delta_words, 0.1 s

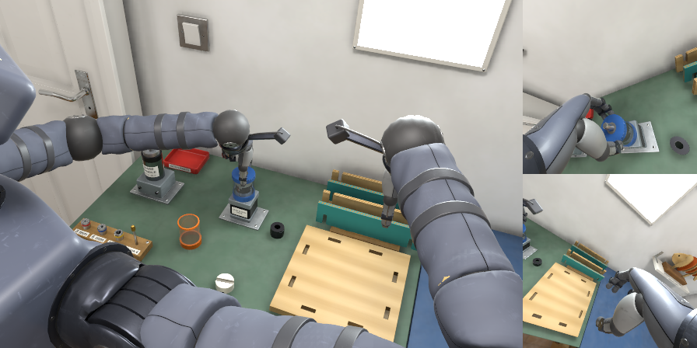R 226 520 549, 0 100 0, 49 0 87, 56, tips 15 12 124, 24 83 125, 6 82 125, -10 40 66, -21 39 60. L -31 704 855, 0 100 -1, -4 -1 -100, 46, tips 16 -16 124, 24 -77 125, 6 -77 125, -10 -43 56, -22 -42 51. Base. Camera 849, 1 64 77, 100 -2 0

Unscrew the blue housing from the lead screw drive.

R away 1t500500500i500500499m500500500r500500500l500500500 L left 1 ccw 28 tipleft 1 close 15t502467491i498516497m500516496r500500500l500500500 B500500500
